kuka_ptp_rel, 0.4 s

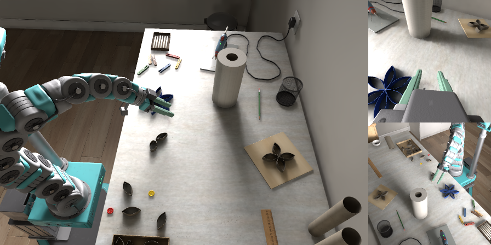R joints -45 -4 6 28 -41 16 44, 479 244 103, 68 21 -70, 31 -95 1, 38. Torso joints 214. Camera 568 -392 895, -3 59 -81, 100 5 0

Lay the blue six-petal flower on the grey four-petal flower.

PTP_REL {A1 -11.31, A2 -1.66, A3 -5.19, A4 1.39, A5 6.98, A6 0.65, A7 6.51}
GRIP(38.2)
